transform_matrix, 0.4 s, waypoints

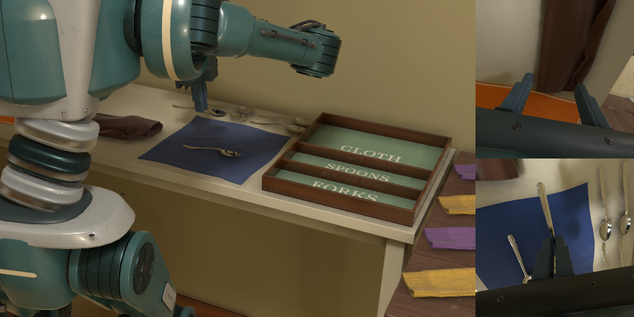R 451 -148 76, 19 -6 -98, 95 -25 20, 5. L 473 153 67, -1 0 -100, -98 21 1, 60. Base. Camera -992 -493 719, 87 16 -46, 18 -98 1
right matrix: 0.260 0.947 0.189 0.451 0.966 -0.253 -0.058 -0.148 -0.007 0.198 -0.980 0.076; gripper: 0.005
left matrix: -0.209 -0.978 -0.009 0.473 -0.978 0.210 -0.001 0.153 0.003 0.009 -1.000 0.067; gripper: 0.060
base: 0.000 0.000 0.000

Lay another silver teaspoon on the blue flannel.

right matrix: 0.258 0.953 0.158 0.376 0.966 -0.253 -0.050 -0.187 -0.007 0.165 -0.986 0.057
left matrix: -0.210 -0.978 -0.009 0.472 -0.978 0.210 0.000 0.153 0.002 0.009 -1.000 0.067
